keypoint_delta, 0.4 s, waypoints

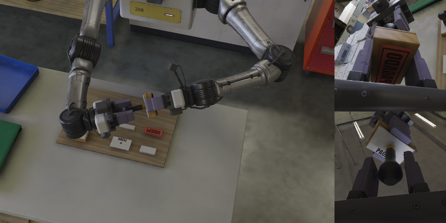R -63 1097 843, 97 -15 21, -19 15 97, 39. L 1 1086 857, -97 15 -21, -1 78 63, 45. Camera 1372, 4 79 61, 100 -5 0

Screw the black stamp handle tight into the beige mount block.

R500500500492506539507495463 L500499499499493495499508508
